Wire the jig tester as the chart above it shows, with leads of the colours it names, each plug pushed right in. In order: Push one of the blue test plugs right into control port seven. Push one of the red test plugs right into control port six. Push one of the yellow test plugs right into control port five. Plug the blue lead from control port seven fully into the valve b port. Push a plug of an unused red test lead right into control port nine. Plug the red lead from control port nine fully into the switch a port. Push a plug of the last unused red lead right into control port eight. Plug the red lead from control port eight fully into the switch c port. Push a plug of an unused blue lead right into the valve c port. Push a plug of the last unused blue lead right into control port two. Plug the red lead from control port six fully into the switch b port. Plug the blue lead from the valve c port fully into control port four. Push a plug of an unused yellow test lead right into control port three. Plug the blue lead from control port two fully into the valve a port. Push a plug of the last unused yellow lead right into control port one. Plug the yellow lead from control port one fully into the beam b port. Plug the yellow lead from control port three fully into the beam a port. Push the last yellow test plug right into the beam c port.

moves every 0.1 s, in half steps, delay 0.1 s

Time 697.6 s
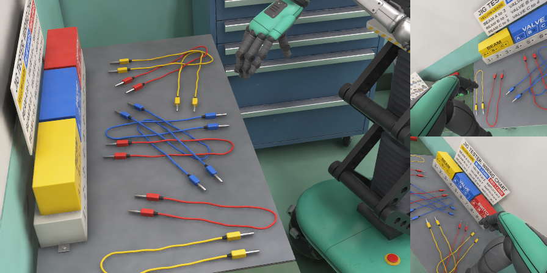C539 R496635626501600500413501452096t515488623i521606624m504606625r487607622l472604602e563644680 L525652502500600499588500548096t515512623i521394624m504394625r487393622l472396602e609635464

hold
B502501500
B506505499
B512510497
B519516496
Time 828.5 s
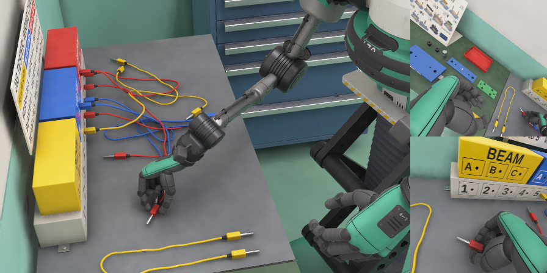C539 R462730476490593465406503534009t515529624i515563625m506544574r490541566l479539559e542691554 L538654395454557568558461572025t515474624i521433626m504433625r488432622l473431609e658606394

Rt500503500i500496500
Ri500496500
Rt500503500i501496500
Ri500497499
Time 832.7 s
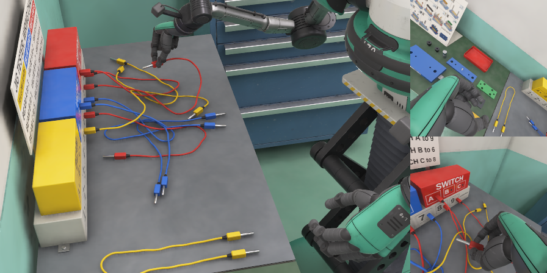C539 R458696581468593483455501589002t515534623i516558625m507545563r490542556l478541551e561684595 L538654395454557568558461572025t515474624i521433626m504433625r488432622l473431609e658606394

R429502589502520501500e445482503
R431502587500520502500e443478502
R431502587500520502500
R428504585502520501500
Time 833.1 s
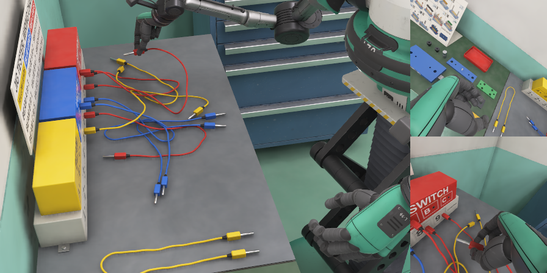C539 R444697600466593488468501595002t515534623i516558625m507545563r490542556l478541551e550680596 L538654395454557568558461572025t515474624i521433626m504433625r488432622l473431609e658606394

R427506582502520501500
R424516570502518501500
R425524555502516501500
R435530530502512501500
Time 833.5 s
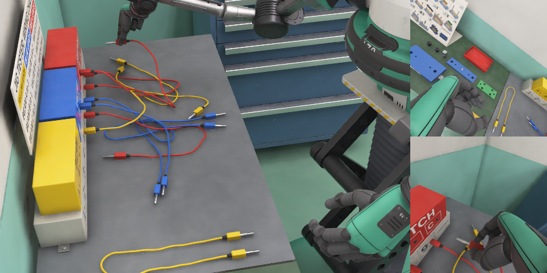C539 R430698617464593492481501598002t515534623i516558625m507545563r490542556l478541551e536674594 L538654395454557568558461572025t515474624i521433626m504433625r488432622l473431609e658606394

R452528507502508501500
R474520496
hold
hold
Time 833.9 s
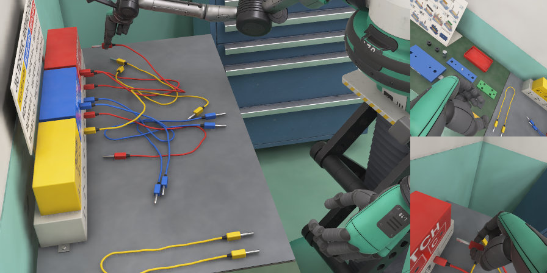C539 R420704621464593495488500599002t515534623i516557625m507545563r490542556l478541551e526669589 L538654395454557568558461572025t515474624i521433626m504433625r488432622l473431609e657606394

hold
hold
hold
hold
R496500499
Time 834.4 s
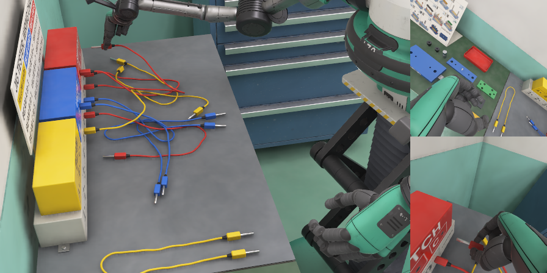C539 R420704621463593496488500599002t515534623i516558625m507545563r490542556l478541551e526670589 L538654395454557568558461572025t515474624i521433626m504433625r488432622l473431609e658606394

R492500500500498498500
R489500498
R489498498500498498500
R489498498500498498500
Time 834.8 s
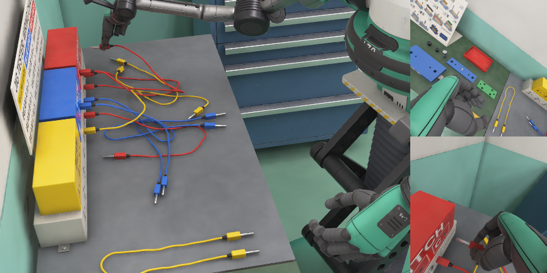C539 R418704621464593495487500599002t515534623i516558625m507545563r490542556l478541551e525669588 L538654395454557568558461572025t515474624i521433626m504433625r488432622l473431609e658606394

R487498499500498498500
R487500499500498498500
R489500498501498498500
R489500498
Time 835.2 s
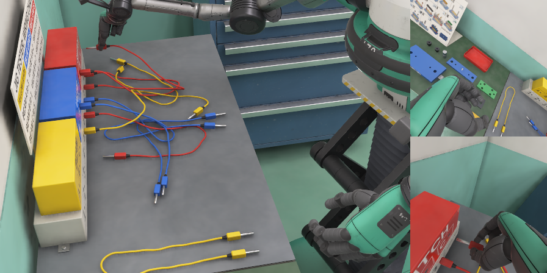C539 R416704620466594494486501599002t515534623i516558625m507545563r490542556l478541551e522667587 L538654395454557568558461572025t515474624i521433626m504433625r488432622l473431609e658606394

R487498499500498498500
R487500499
R489498498500498500500
R489500498
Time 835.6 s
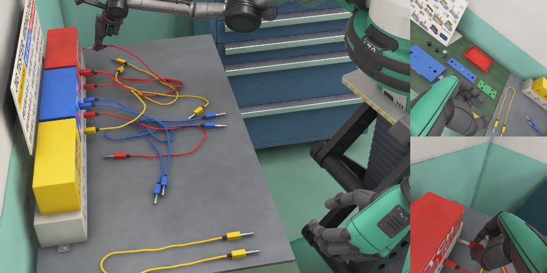C539 R414704620467594494485501599002t515534623i516558625m507545563r490542556l478541551e519664585 L538654395454557568558461572025t515474624i521433626m504433625r488432622l473431609e657606394

R489500498
R489500498
R491498498
R491498498
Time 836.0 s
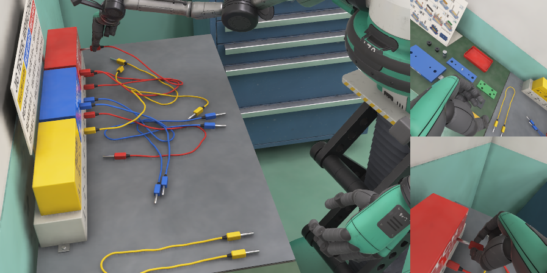C539 R411704620467594494484501599002t515534623i516558625m507545563r490542556l478541551e517662583 L538654395454557568558461572025t515474624i521433626m504433625r488432622l473431609e658606394

R491498498
R491500498
R491500498
R489500498
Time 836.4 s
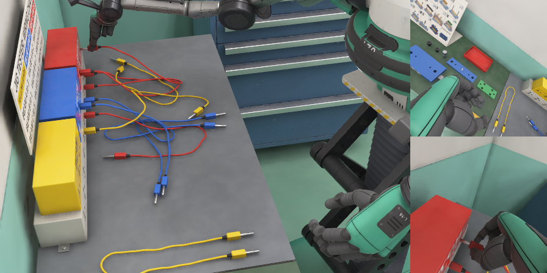C539 R410704620467594494484501599002t516534623i516558625m507545563r490542556l478541551e515660582 L538654395454557568558461572025t515474624i521433626m504433625r488432622l473431609e657606394

R489498497
R486498495
R485500496
R486500495
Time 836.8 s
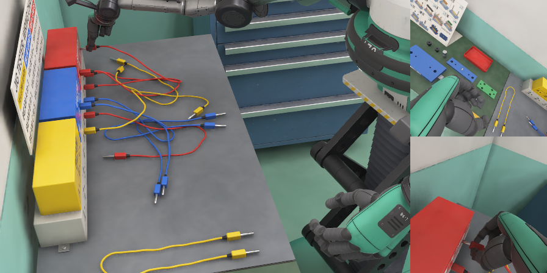C539 R408704620467594494485501599002t514534623i516558625m507545563r490542556l478541551e512657580 L538654395454557568558461572025t515474624i521433626m504433625r488432622l473431609e658606394

hold
R495500497
hold
hold
